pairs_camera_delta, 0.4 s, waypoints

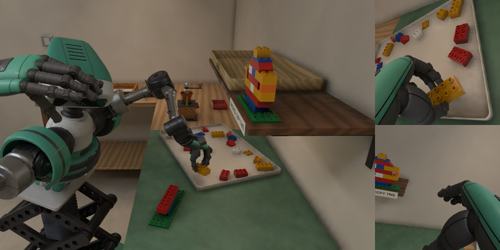R -195 -40 494, 64 54 55, 77 -43 -48, 96, tips 15 -12 123, 21 106 124, 4 106 125, -13 107 122, -28 104 102. L 45 157 1079, -1 92 39, -71 27 -65, 26, tips 15 -28 124, 23 -69 125, 6 -69 125, -10 -40 63, -21 -40 56. Base. Camera 621, 1 -92 -39

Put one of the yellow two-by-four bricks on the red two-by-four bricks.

R: position x=+0 y=+1 z=+0 index index_x=+0 index_y=+0 index_z=+0 middle middle_x=+0 middle_y=+0 middle_z=+0 ring ring_x=+0 ring_y=+0 ring_z=+0 | L: position x=-52 y=+10 z=-91 rotation rx=-0.2 ry=+24.4 rz=+10.0 grip=-15 thumb thumb_x=+3 thumb_y=-31 thumb_z=-13 index index_x=-2 index_y=+18 index_z=-5 middle middle_x=-1 middle_y=+17 middle_z=-6 ring ring_x=+0 ring_y=+0 ring_z=-4 little little_x=+0 little_y=+0 little_z=-3 | base forward=+0 left=+0 turn_left=+0.0
